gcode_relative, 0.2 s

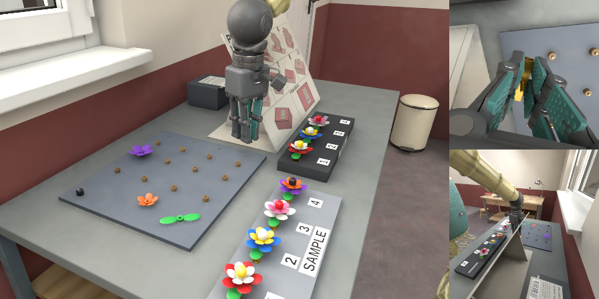R 655 -163 75, 0 0 -100, 65 76 0, 12. Base. Camera 594 529 404, 13 -87 -48, -99 -16 1

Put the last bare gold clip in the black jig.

G91 G1 X-10.7 Y-0.4 Z22.2 A0.0 B-0.2 C-3.0 S8.8
